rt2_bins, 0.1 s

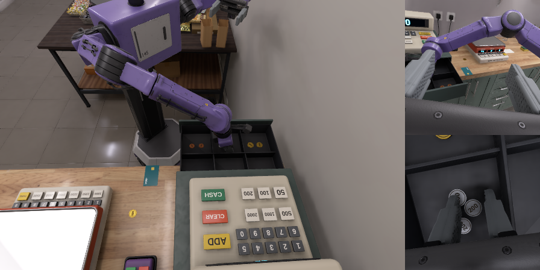R 657 -78 39, 24 24 -94, 71 -71 0, 33. L 388 146 393, 28 -96 -7, -96 -28 3, 94. Camera 815 -472 709, -35 44 -83, 74 67 5

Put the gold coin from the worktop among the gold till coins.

0 127 126 141 128 128 128 166 128 128 128 128 128 128 0
